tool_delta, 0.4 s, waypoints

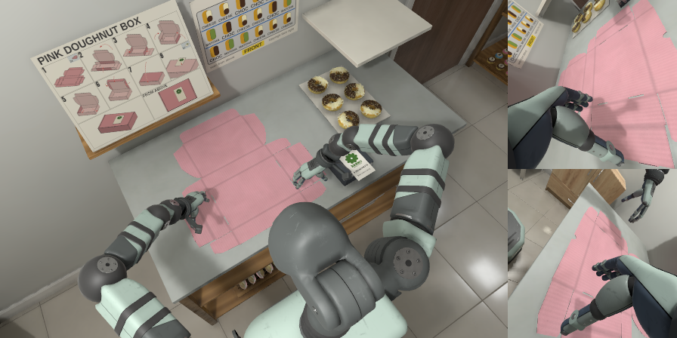R 125 1092 573, 9 100 1, -98 9 -18, 81, tips 13 -10 103, 18 89 104, 3 90 105, -11 90 102. L -250 1073 465, -3 100 -5, -38 -5 -92, 81, tips 13 10 103, 18 -89 104, 3 -89 105, -11 -90 102. Base. Camera 1987, -6 86 50, 100 7 0

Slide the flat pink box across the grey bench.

R501500500500500500500 L502494517501500505500 B500500500
